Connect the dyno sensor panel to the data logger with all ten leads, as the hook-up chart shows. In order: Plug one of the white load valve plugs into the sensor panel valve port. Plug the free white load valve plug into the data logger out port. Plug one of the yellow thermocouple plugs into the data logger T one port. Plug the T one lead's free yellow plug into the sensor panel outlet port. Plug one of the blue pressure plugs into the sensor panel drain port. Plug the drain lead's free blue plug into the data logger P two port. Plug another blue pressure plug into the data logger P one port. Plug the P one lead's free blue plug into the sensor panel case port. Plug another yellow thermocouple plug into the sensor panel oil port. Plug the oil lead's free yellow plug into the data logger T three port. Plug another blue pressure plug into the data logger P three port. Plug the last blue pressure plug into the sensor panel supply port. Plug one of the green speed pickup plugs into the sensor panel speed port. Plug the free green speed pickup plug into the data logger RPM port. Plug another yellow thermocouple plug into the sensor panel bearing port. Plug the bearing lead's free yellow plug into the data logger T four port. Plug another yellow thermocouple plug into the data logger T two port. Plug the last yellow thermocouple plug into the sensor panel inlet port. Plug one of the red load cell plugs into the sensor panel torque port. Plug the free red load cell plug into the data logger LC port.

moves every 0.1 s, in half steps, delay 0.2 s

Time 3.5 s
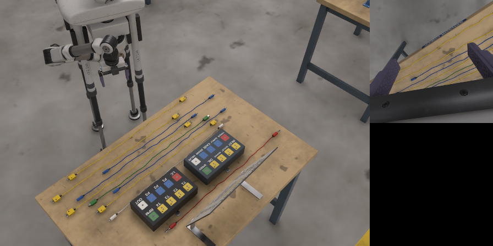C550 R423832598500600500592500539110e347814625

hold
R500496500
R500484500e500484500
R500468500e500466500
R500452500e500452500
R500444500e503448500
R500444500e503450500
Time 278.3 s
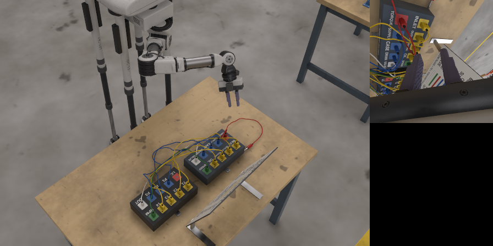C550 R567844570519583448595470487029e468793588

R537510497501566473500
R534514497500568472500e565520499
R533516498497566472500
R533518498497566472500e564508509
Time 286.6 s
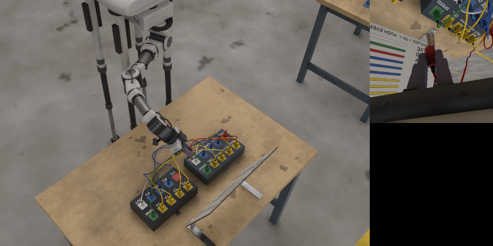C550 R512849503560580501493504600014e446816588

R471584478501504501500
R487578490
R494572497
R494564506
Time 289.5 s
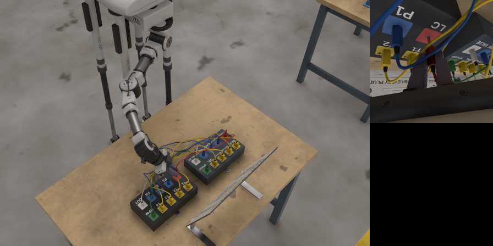C550 R498884501559581499502499600014e442833589

R499534499
R497532500
R497540500
R499548499
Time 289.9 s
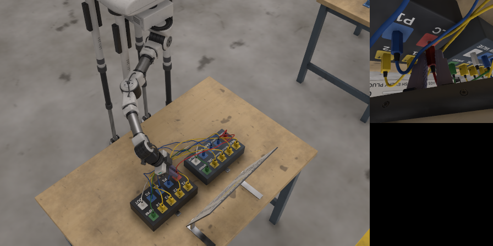C550 R498886501559581500501500600014e442835589

R497548500
R497534500
R497514500
R497504500
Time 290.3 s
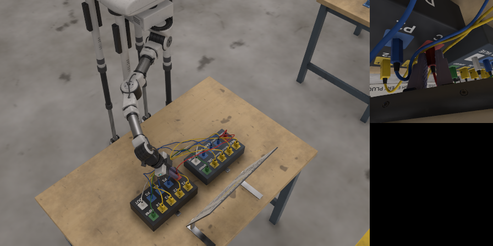C550 R498889501560580499501500600014e443836589

R497500500
R497496500
R497494500
hold
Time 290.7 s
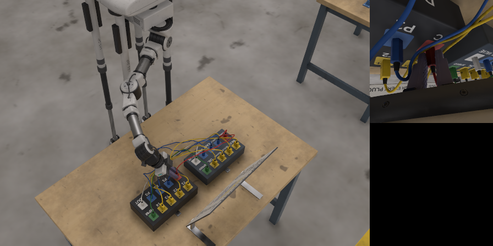C550 R498889501559581500501499600014e442836590

hold
R500500500500500500500
hold
hold
hold
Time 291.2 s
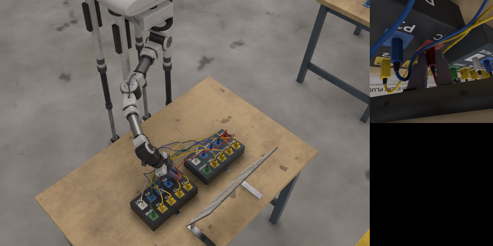C550 R498889501559581500501499600014e442836589

R499500501500500500518
hold
hold
R500500500
hold
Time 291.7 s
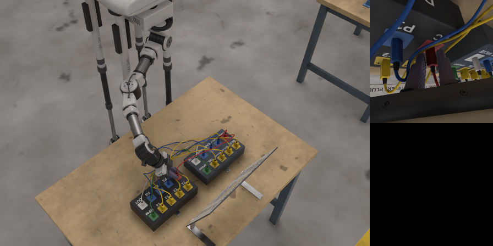C550 R498889502559581499501500600026e442836590

hold
R497494500
R490480499
R482464499
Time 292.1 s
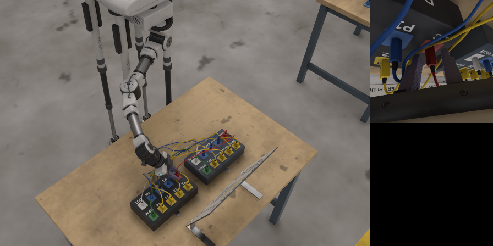C550 R498889502559581500501500600031e442836590

R476448499
R472434500
R466418501
R460406503501500501528
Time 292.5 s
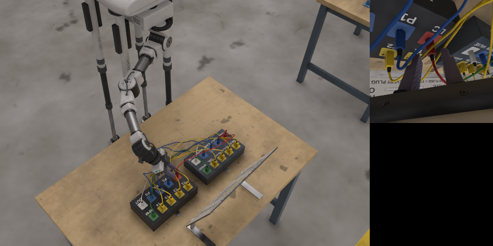C550 R495883502559581500502499600032e440833590

R465398508502500507500
R483402520500500514500
R519416538499500524500
R547434552500500531500
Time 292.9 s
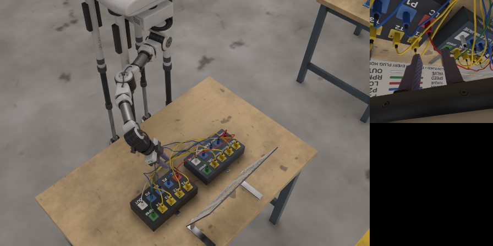C550 R488862502556583500502499600034e437823591

R566446558502498533500
R562454554502498527500
R550458549502500521500
R537464539502500513500
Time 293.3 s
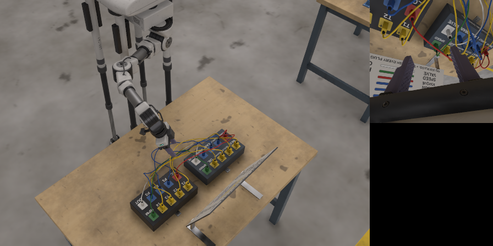C550 R497849512538592499502500600060e435810593

R527470529
R519482518
R509490508500500500500
hold
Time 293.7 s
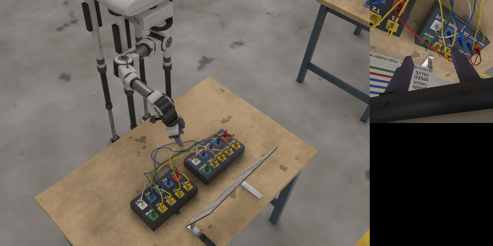C550 R504842519531595500502500600060e437802594

hold
hold
hold
hold
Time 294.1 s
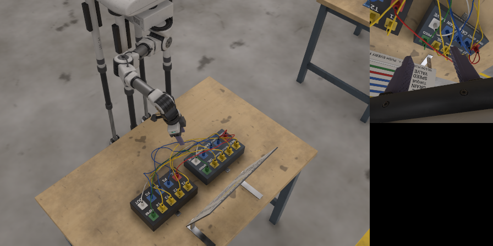C550 R505841520531595500502500600060e437801594

hold
hold
hold
hold
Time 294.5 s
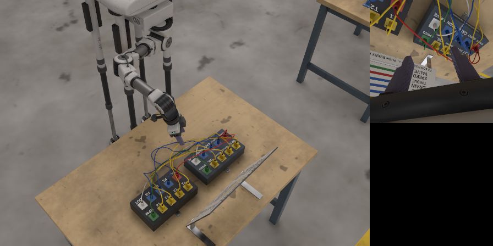C550 R505841520531595500502500600060e437801594

hold
hold
hold
hold
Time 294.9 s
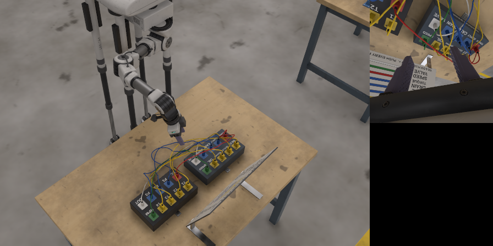C550 R505841520531595500502500600060e437801594

done
